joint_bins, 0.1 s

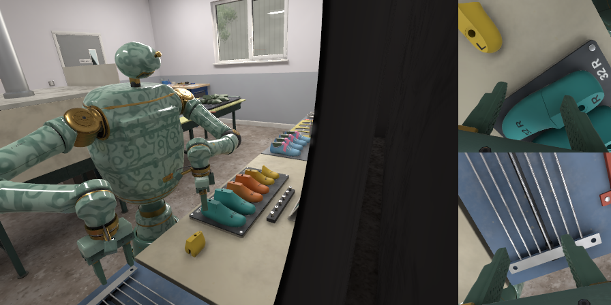R joints 48 81 -56 118 107 -98 -104, 365 -400 141, 1 0 -100, -16 -99 0, 60. L joints 63 6 -76 101 107 -132 -5, 364 -33 125, 0 0 -100, -65 76 0, 62. Torso joints 364. Base. Camera 873 -620 625, -51 78 -37, 85 53 -6

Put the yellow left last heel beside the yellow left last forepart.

128 128 128 128 127 128 128 138 130 120 126 118 123 134 150 144 129 128 128 128
